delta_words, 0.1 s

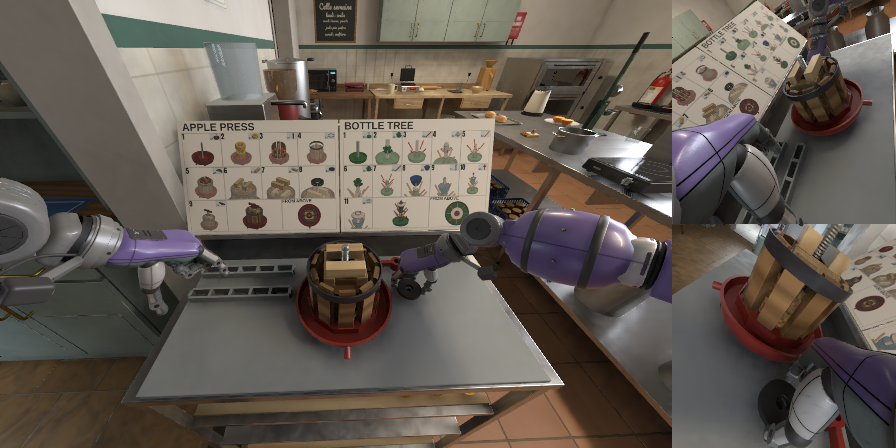R 186 474 347, 1 100 0, -97 1 22, 33, tips 15 14 124, 16 80 125, 6 44 67, -10 41 59. L -240 320 233, 0 100 0, -68 0 -73, 59, tips 15 4 124, 15 -98 125, 6 -44 74, -10 -40 66. Base. Head -12 38. Camera 517, 0 61 79, 100 0 0

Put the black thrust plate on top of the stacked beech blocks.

R left 2 up 33 tipaway 0 close 15t502522496i502478496m500500498r500501498 L right 0 close 1t500500500i500500500m500500500r500500500 B500500500 E500500
